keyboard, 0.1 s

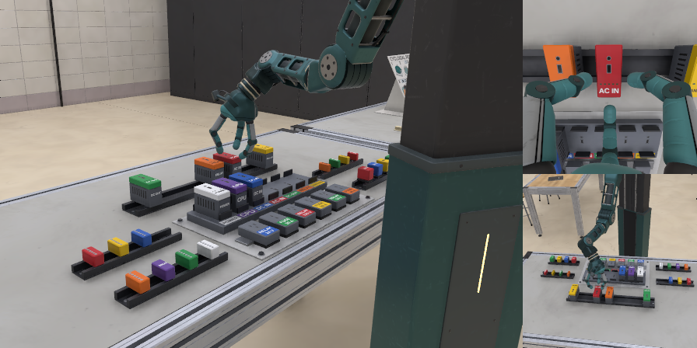R -69 349 1282, -16 98 13, 93 10 34, 52, tips 0 -34 153, 30 17 152, -29 17 152. Base. Camera 1245, 1 31 95, 100 -2 0

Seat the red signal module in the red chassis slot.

> d1 f6 s1 x1 index -1 -1 0 middle 1 -1 0
